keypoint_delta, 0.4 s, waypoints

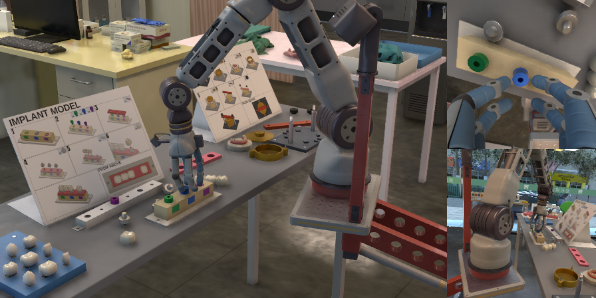R -88 752 1629, 14 99 -3, 25 -1 97, 29, tips 18 -22 146, 18 22 147, -18 21 146, -18 -22 146. Base. Camera 826, 0 37 93, 100 0 0

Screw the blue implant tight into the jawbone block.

R499500501540500537445501522t500500500i500500500m500500500r500499500 B500500500
